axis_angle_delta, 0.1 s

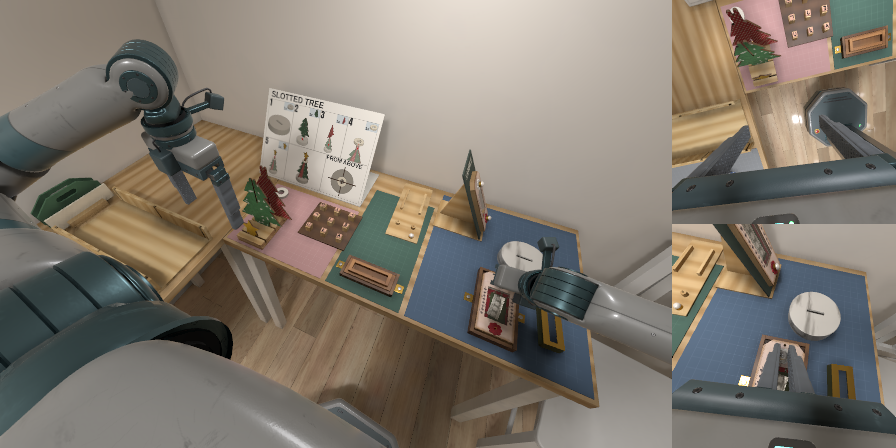R 637 -155 48, 59 9 -81, 14 -99 0, 14. L 325 461 262, 0 0 -100, 0 -100 0, 128. Base. Camera 121 41 669, 56 33 -76, 51 -86 0

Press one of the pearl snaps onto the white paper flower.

right position: 0.0 -0.1 -0.6; gripper: 0.0
left position: 0.0 0.0 0.0; rotation: 0.94 -0.34 0.04 0.1
base: 0.0 0.0 0.0
